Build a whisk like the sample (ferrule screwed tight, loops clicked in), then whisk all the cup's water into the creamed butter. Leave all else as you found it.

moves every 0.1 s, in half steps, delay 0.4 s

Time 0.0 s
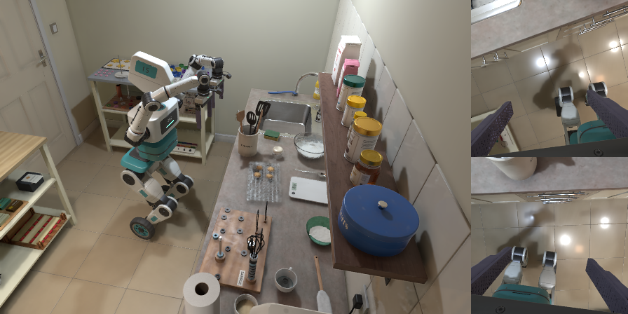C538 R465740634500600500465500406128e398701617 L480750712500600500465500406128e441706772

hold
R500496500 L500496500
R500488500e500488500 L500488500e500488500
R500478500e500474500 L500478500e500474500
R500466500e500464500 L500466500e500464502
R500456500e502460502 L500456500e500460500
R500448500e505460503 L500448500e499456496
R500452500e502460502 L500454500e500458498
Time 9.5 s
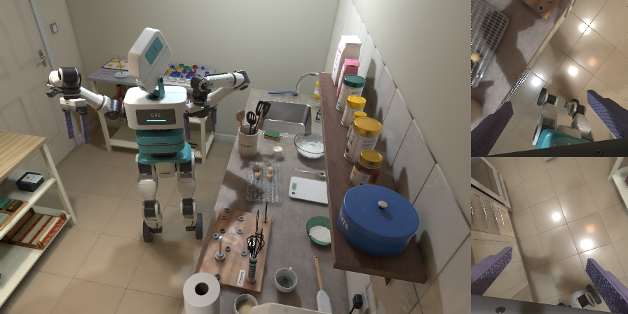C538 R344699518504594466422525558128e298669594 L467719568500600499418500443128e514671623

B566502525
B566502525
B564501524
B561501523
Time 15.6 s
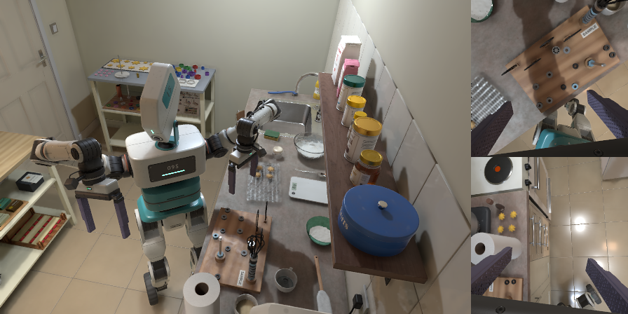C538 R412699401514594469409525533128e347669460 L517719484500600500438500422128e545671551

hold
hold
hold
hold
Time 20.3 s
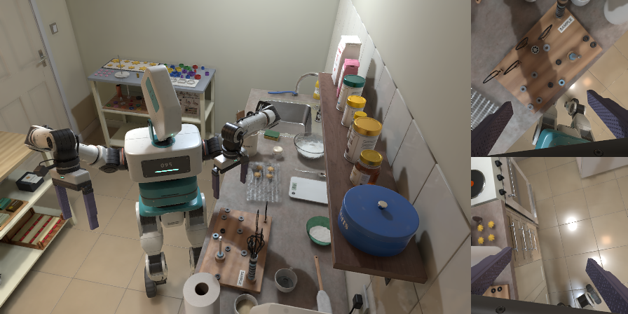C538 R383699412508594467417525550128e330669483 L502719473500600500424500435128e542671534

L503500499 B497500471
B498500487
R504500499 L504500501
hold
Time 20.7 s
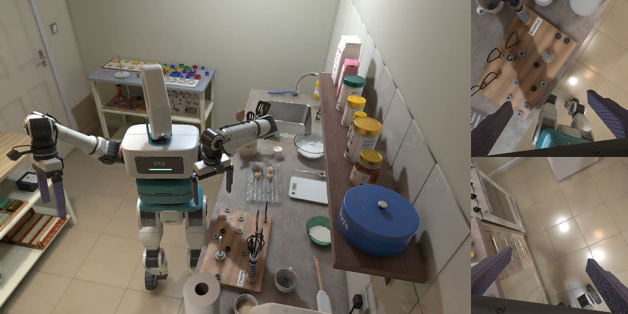C538 R357699426501594466428525565128e319669505 L486719463500600500413500451128e537671514

hold
hold
hold
hold
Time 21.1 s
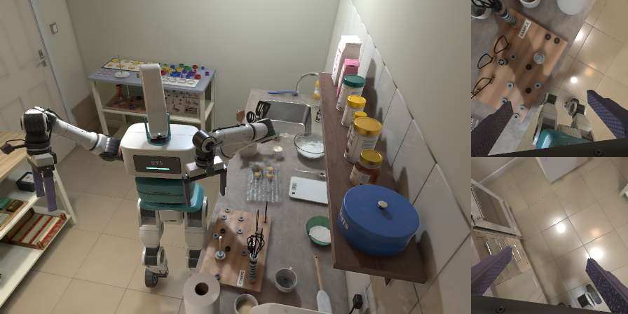C538 R351699431499594466432525569128e317669512 L481719461500600500410500456128e535671509

E501500
E514500
E541500
E574500
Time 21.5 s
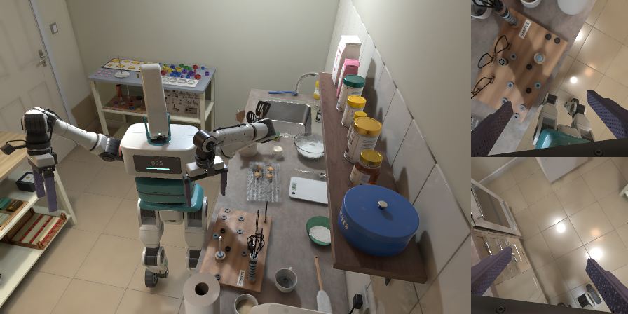C538 R351699430499594466432525569128e317669512 L481719461500600500410500456128e535671509

E601500
E611500
E601500
E573500
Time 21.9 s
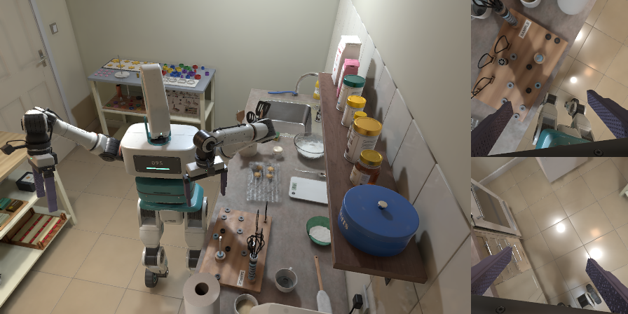C538 R351699430499594466432525569128e317669512 L481719461500600500410500456128e535671509

hold
hold
hold
hold
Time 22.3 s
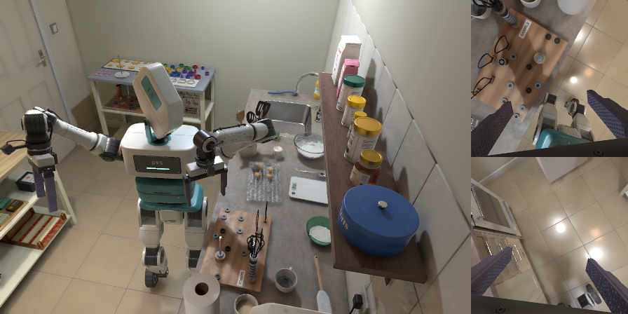C538 R351699430499594466432525569128e318669512 L481719461500600500410500456128e535671509

hold
hold
hold
L514528509500496500460e525526496
L529558518500490500460e547548502
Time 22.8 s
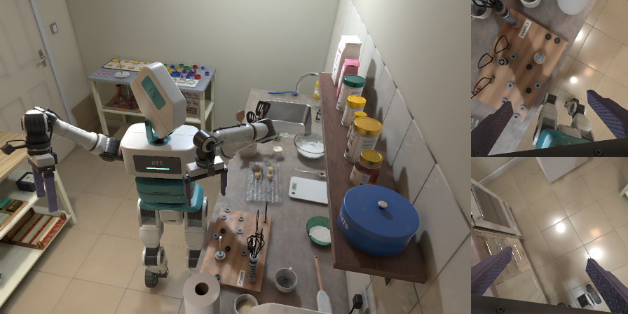C538 R351699430499594466432525569128e318669512 L481719461500600500410500456128e535671509

L540576523500488500460e556562508
L544582525500488500460e557570512
L543584528500488500460
L543582528500486500460
L544582529500486500460
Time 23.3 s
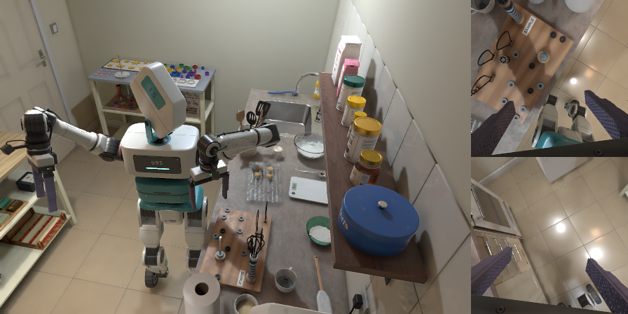C538 R351699430499594466432525569128e317669512 L485727463500600500413500452109e540676510

L546584528502486499470e542584529
L545584526502486499500
L545582526500488500500
L543582528500488500500
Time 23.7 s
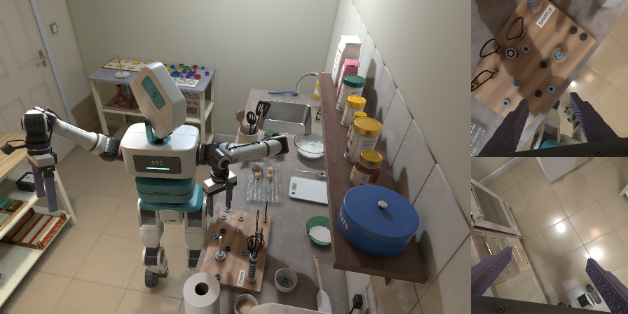C538 R351699430499594466432525569128e317669512 L495746469500600499418500443060e552692514

L543584528502486499500
L543584528502486499500
L542580526500488500500
L536574521500488500500e499548558
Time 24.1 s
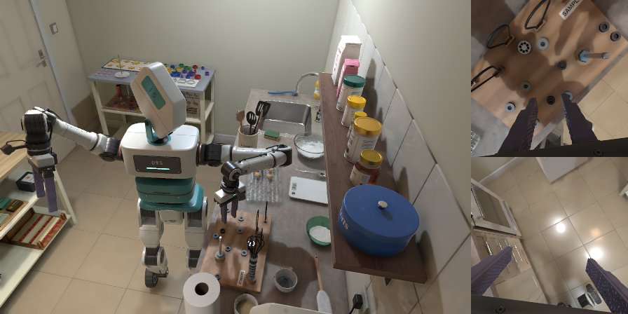C538 R351699430499594466432525569128e317669512 L505765475500600499424499435041e560711522

L528564517499490498500e496520548
L517550510500494497500e498514531
L507536502e500506513
L502518499
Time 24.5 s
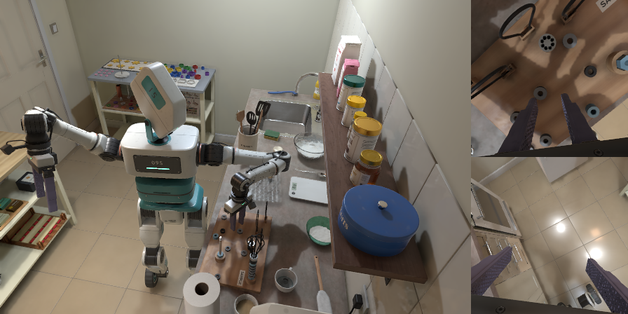C538 R351699430499594466432525569128e317669512 L514783481499600500431499428041e562729535

L501506502500500500500
hold
hold
L498500501500500500481
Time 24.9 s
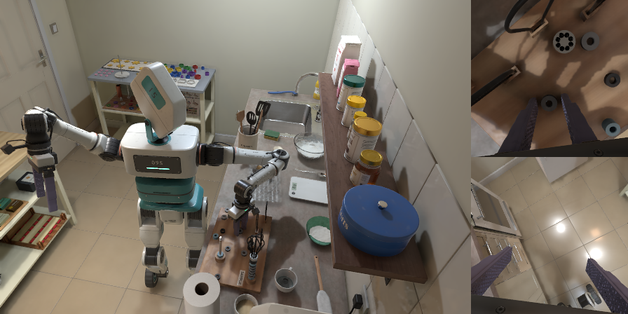C538 R351699431499594466432525569128e317669512 L517793483500600500434500425041e562732543

hold
L500500500
hold
hold
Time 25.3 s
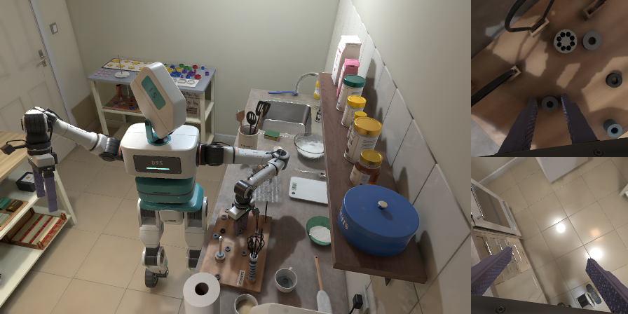C538 R351699431499594466432525569128e317669512 L518793483500600500434500425041e562733543

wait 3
L486476478
L474452455
L467438442
L464432442
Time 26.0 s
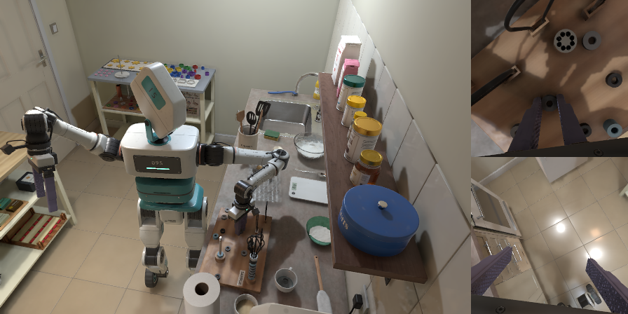C538 R351699430499594466432525569128e318669512 L517793483500600500434500425026e562733543

L465426444
L468422444
L469422446e477440440
L469424446e471436444
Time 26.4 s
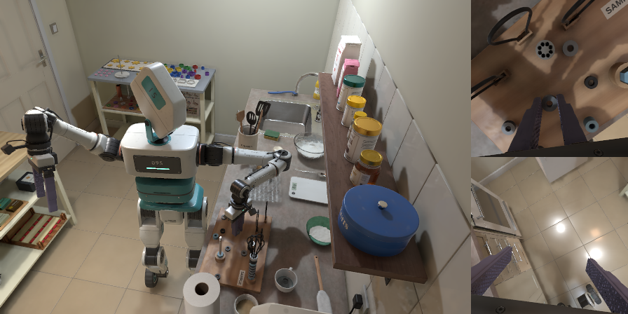C538 R351699430499594466432525569128e318669512 L513784475501600500434501425026e562724531

L468432444
L467444442
L466470445
L471492452
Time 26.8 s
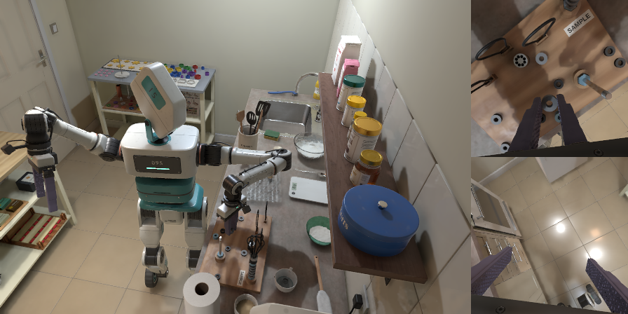C538 R351699430499594466431524569128e317669512 L505768463500600500434500425026e558710515

L483502470
hold
hold
hold
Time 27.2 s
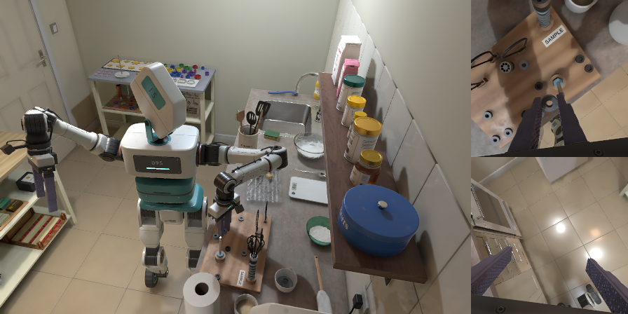C538 R351699430499594466432525569128e318669512 L498756450500600501434501425026e550699503

L500512500
L500528500
L501560502
L503586500e510526500
